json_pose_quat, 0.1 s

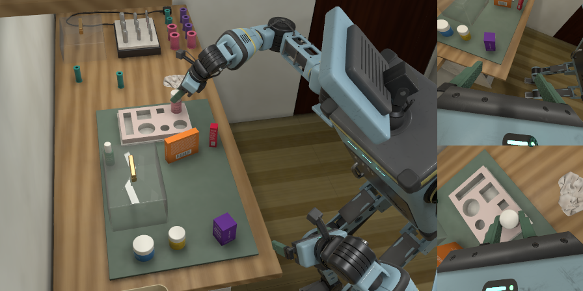R 453 -602 102, 42 -40 -82, -69 -73 0, 35. L 485 119 207, -8 -75 -66, -99 12 -2, 110. Base. Camera 1017 597 1155, -38 -61 -70, -87 49 4
{"right": {"position": [0.453, -0.602, 0.102], "rotation": [0.111, 0.885, -0.354, 0.282], "gripper": 0.035}, "left": {"position": [0.485, 0.119, 0.207], "rotation": [0.305, 0.602, -0.683, 0.281], "gripper": 0.110}, "base": [0.000, 0.000, 0.000]}

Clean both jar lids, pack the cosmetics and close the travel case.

{"right": {"position": [0.453, -0.602, 0.101], "rotation": [0.111, 0.885, -0.354, 0.281], "gripper": 0.046}, "left": {"position": [0.485, 0.119, 0.206]}}
